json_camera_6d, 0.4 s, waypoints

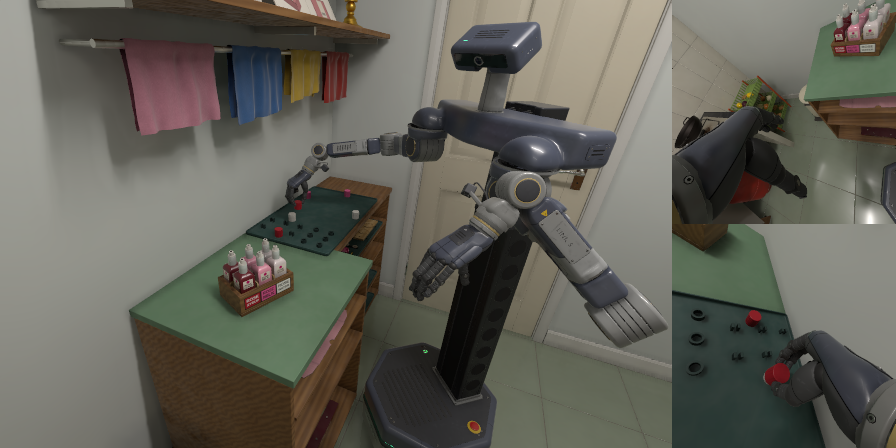R -168 -96 1461, -4 89 45, -87 19 -45, 23, tips 15 26 124, 24 64 125, 7 64 125, -10 41 57, -22 42 51. L 216 124 692, -4 89 45, 96 -9 25, 96, tips 15 12 123, 21 -106 124, 4 -106 125, -13 -107 122, -28 -104 102. Base. Camera 678, 4 -89 -45
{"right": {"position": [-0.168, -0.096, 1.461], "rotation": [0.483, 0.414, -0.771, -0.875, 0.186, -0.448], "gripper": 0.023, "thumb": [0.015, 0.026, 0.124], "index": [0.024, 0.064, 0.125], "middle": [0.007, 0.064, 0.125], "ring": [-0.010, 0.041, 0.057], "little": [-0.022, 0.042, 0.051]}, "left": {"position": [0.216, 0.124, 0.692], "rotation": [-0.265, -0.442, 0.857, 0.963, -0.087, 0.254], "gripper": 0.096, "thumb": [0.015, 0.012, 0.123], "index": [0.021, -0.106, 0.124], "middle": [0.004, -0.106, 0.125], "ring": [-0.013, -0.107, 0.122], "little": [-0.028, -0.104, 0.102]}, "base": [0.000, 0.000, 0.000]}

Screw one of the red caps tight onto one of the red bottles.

{"right": {"position": [-0.174, -0.076, 1.385], "rotation": [0.766, 0.313, -0.562, -0.642, 0.324, -0.695], "gripper": 0.009, "thumb": [0.018, 0.050, 0.116], "index": [0.022, 0.052, 0.122], "middle": [0.006, 0.052, 0.120], "ring": [-0.011, 0.042, 0.057], "little": [-0.021, 0.041, 0.051]}, "left": {"position": [0.216, 0.124, 0.692], "rotation": [-0.265, -0.442, 0.857, 0.963, -0.086, 0.254], "gripper": 0.096, "thumb": [0.015, 0.012, 0.123], "index": [0.021, -0.106, 0.124], "middle": [0.004, -0.106, 0.125], "ring": [-0.013, -0.107, 0.122], "little": [-0.028, -0.104, 0.102]}, "base": [0.000, 0.000, 0.000]}
